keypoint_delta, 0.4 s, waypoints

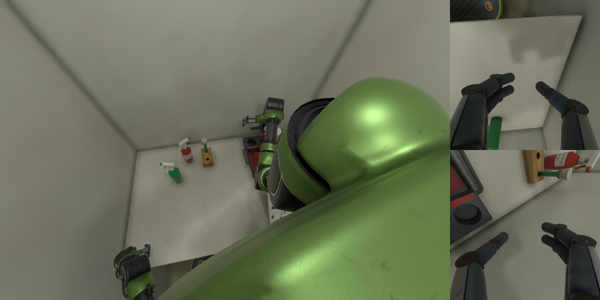R 139 740 642, -64 72 26, -75 -66 -3, 54, tips 0 -36 146, 12 35 146, -12 35 147. L -396 889 21, -11 95 30, -99 -10 -4, 34, tips 0 26 146, 12 -25 146, -12 -25 147. Base. Head -38 57. Camera 1781, 0 84 54, 100 0 0

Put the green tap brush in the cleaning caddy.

R427504453501491531539467603t500500500i500500500m500500500 L500500500500500500500500500t500500500i500500500m500500500 B500500500
